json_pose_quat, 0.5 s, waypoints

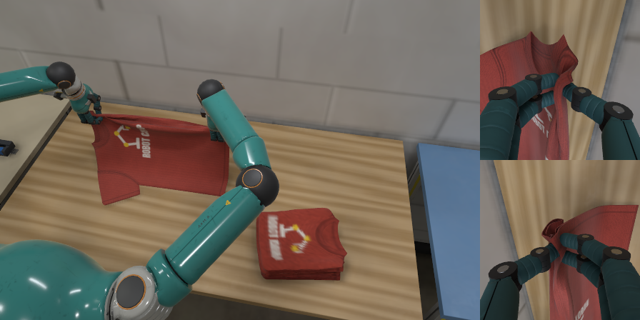R 660 -229 191, 35 2 -94, -94 -6 -35, 0, tips 0 -7 143, 12 8 144, -12 7 144. L 633 186 191, 35 2 -94, 94 6 35, 1, tips 0 10 144, 12 -9 145, -12 -8 144. Base. Camera -154 -503 1049, 63 17 -76, 25 -97 -1
{"right": {"position": [0.660, -0.229, 0.191], "rotation": [0.128, -0.717, 0.674, -0.121], "gripper": 0.000, "thumb": [0.000, -0.007, 0.143], "index": [0.012, 0.008, 0.144], "middle": [-0.012, 0.007, 0.144]}, "left": {"position": [0.633, 0.186, 0.191], "rotation": [0.122, 0.674, 0.717, 0.129], "gripper": 0.001, "thumb": [0.000, 0.010, 0.144], "index": [0.012, -0.009, 0.145], "middle": [-0.012, -0.008, 0.144]}, "base": [0.000, 0.000, 0.000]}

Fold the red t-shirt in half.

{"right": {"position": [0.659, -0.229, 0.226], "rotation": [0.133, -0.717, 0.673, -0.125], "thumb": [0.000, 0.014, 0.130], "index": [0.012, -0.009, 0.136], "middle": [-0.012, -0.009, 0.136]}, "left": {"position": [0.632, 0.186, 0.227], "rotation": [0.126, 0.673, 0.717, 0.133], "gripper": 0.000, "thumb": [0.000, -0.014, 0.130], "index": [0.012, 0.010, 0.136], "middle": [-0.012, 0.009, 0.136]}}
